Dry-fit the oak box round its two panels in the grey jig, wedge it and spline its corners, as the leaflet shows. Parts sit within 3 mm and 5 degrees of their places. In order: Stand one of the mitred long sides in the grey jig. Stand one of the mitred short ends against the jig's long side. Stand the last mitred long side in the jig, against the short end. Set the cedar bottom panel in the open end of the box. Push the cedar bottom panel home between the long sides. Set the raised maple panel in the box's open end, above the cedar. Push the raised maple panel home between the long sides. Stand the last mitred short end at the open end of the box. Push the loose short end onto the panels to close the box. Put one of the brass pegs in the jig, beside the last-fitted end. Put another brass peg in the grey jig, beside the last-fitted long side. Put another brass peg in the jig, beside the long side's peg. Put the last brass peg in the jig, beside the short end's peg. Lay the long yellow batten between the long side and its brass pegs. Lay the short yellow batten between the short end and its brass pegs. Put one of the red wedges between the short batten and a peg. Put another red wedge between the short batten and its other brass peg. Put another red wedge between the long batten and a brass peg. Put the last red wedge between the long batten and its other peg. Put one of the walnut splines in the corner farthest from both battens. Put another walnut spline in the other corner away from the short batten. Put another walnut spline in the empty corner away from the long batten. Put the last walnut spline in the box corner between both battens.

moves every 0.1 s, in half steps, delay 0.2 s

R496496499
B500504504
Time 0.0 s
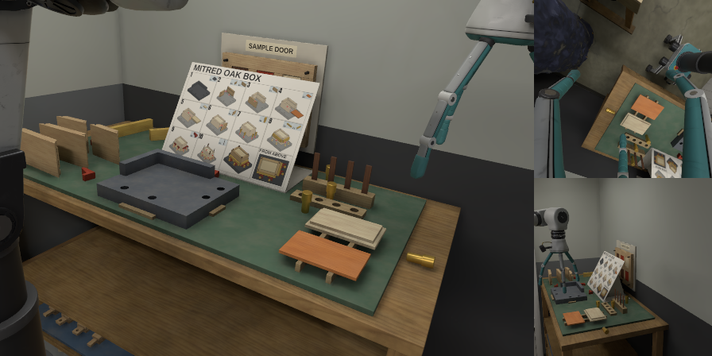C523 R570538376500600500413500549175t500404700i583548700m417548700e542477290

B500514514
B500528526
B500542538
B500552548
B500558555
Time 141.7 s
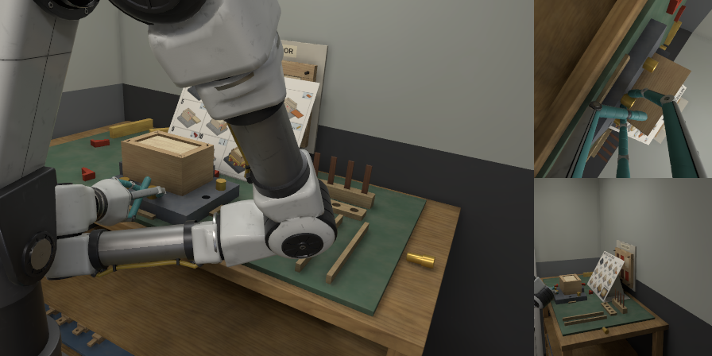C523 R446600456523535591511406534038t500541669i515509702m485509701e518566383

Ri509505500m491505500
Ri510506500m490506500
Ri510506500m490506500
Ri507503500m493503500
Ri501500499m498500499
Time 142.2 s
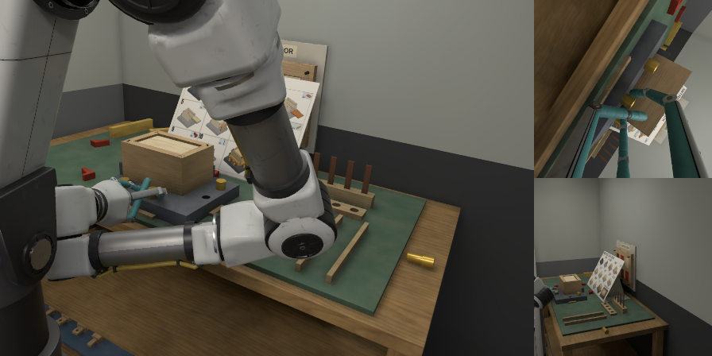C523 R446600456523535591511406534047t500541669i521512701m479513701e518566383

Rm501499499
Ri498499499m502499499
Ri499500499
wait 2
Re505506487
Re502520458
Re499532430
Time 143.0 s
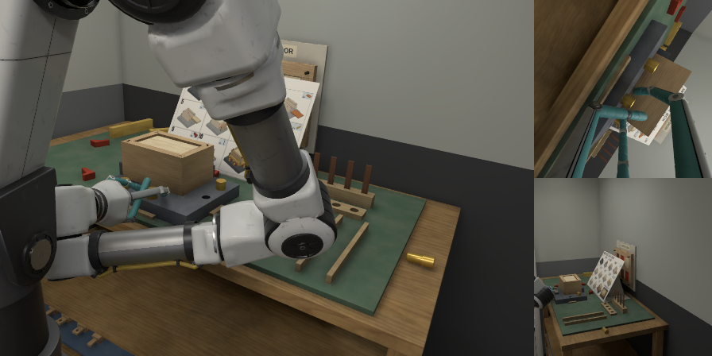C523 R446600456523535591511406534053t500541669i525514700m475515700e518566383

R499498497500500500500e492538411
Re486542398
Re479542389
Re474536396
Re469530399
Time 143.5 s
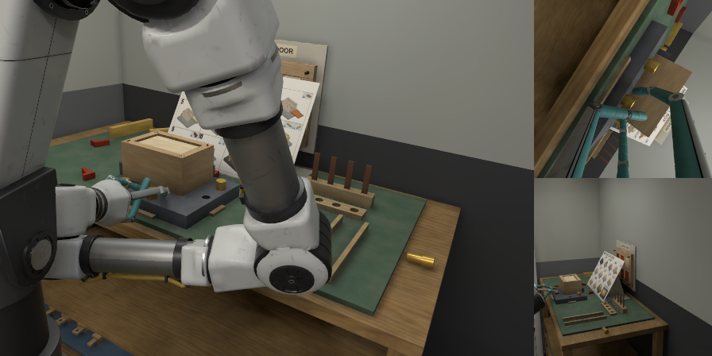C523 R446600456522536591511407534053t500541669i525514700m475515700e516572371

Re463528399
Re456524399
R499496496t500470520i491495500m509494500e453520402
R496478486t500446528i496497500m505497500e465512423
R496454475t500444522i501500499m499500499
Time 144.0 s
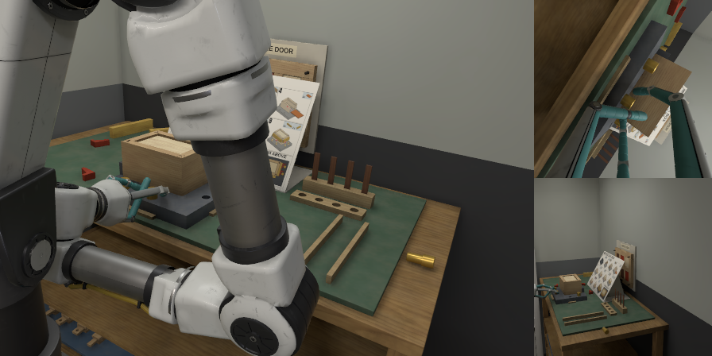C523 R446600456522536591511407534051t500539671i524514700m475515700e509579351

R507430473498500506500t500455514
R530412481497502516500t500472506i503502500m497502500
R570428482493506532500t500486502e556482466
R607456477488510547500t500499500e593466451
R633482476487512557500t500504499e622450438
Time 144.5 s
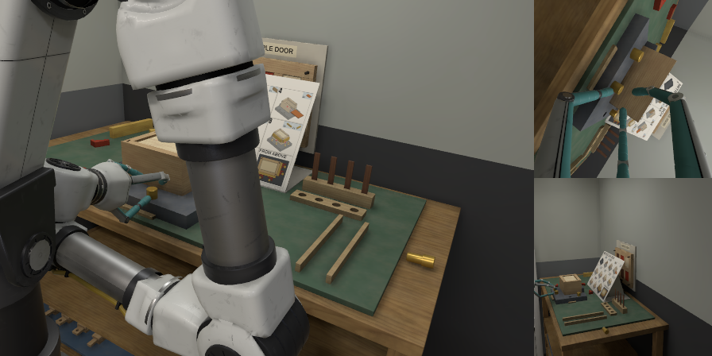C523 R448589453521538590516408535043t500470700i523513699m477514699e505580339

R642494473483514562500e636432430
R644498473482518564500t500502500e640416430
R644498473481520563500e642398432
R644498473479522561500e643378435
R644498473477522560500e644356437
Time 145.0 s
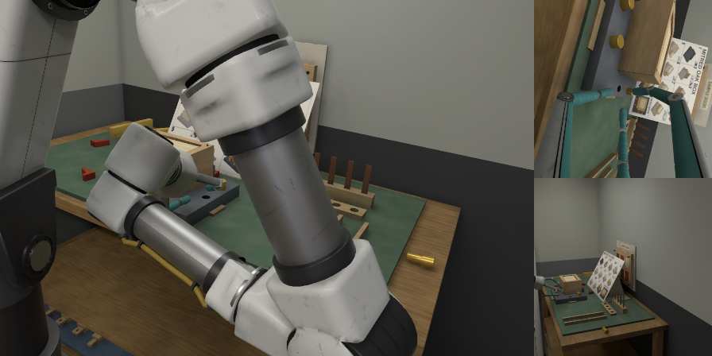C523 R475587447510554584554426541042t500472699i524514699m476514700e527570328

R644498475477524560500e642332443
R642498474476524557500
R637498477475524555500
R630498479474524550500e584322465
R629498483472526550500e548364459
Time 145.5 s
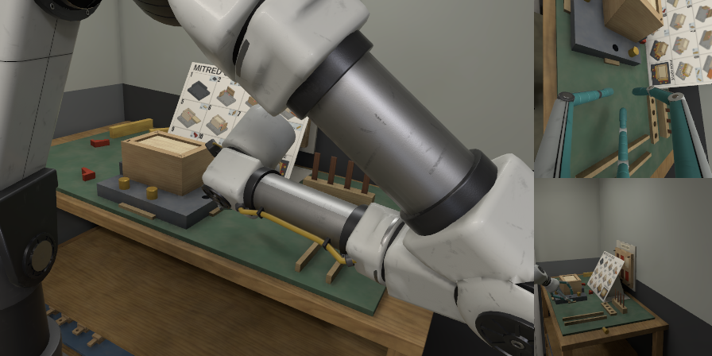C523 R504589441496568573584463539042t500472700i524514699m476514700e556541315

R630498483472528550500e519404456
R635498483471530549500e512420464
R637498481469530547500e508440475
R640498480468530544500e503470486
R642498481466532545500e495510496
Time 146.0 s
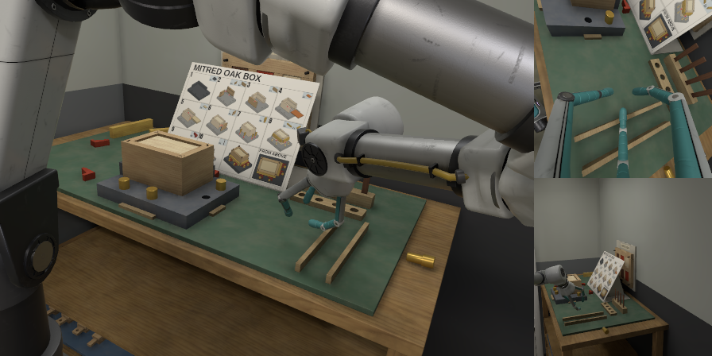C523 R531591436482578560596502527042t500472700i524514699m476514700e567514307

R641498478465532547500e492540510
R639498478462532548500e501542534
R637500477460532548500e520508558
R637500477457532547500e537470582
R625500481461530540500e544444589
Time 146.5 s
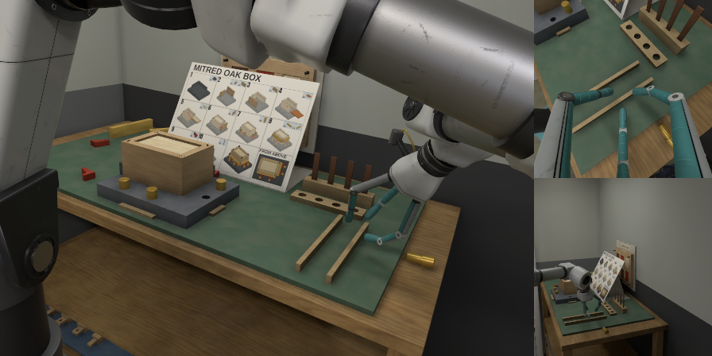C523 R560593431468583546593536500042t500472700i524514699m476514700e566514307

R596496486469522528500e537444578
R565496488479516518500e527452562
R546496490483512511500
R537498491486510510500
R537500490487510508500
